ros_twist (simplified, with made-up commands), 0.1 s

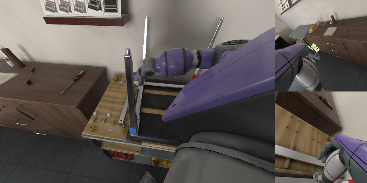R 466 -407 102, 2 -21 -98, 99 14 -1, 32, tips 15 23 124, 24 70 125, 7 70 126, -10 40 66. L 435 408 580, 0 0 -100, -100 0 0, 96, tips 15 12 123, 21 -106 124, 4 -106 125, -13 -107 122. Base. Head -50 45. Camera 153 -62 522, 45 -54 -71, -77 -64 0

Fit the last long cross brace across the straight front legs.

right_twist: {linear: {x: 0.062, y: 0.115, z: -0.089}, angular: {x: 0.07, y: 0.05, z: 0.93}}
right_gripper: {position: 0.032}
right_thumb: {thumb_x: 0.000, thumb_y: 0.000, thumb_z: 0.000}
right_index: {index_x: 0.000, index_y: 0.000, index_z: 0.000}
right_middle: {middle_x: 0.000, middle_y: 0.000, middle_z: 0.000}
right_ring: {ring_x: 0.000, ring_y: 0.000, ring_z: 0.000}
left_twist: {linear: {x: 0.000, y: 0.000, z: 0.000}, angular: {x: 0.00, y: 0.00, z: 0.00}}
left_gripper: {position: 0.096}
left_thumb: {thumb_x: 0.000, thumb_y: 0.000, thumb_z: 0.000}
left_index: {index_x: 0.000, index_y: 0.000, index_z: 0.000}
left_middle: {middle_x: 0.000, middle_y: 0.000, middle_z: 0.000}
left_ring: {ring_x: 0.000, ring_y: 0.000, ring_z: 0.000}
cmd_vel: {linear: {x: 0.000, y: 0.000}, angular: {z: 0.00}}
head: {pan: 0.00, tilt: 0.00}
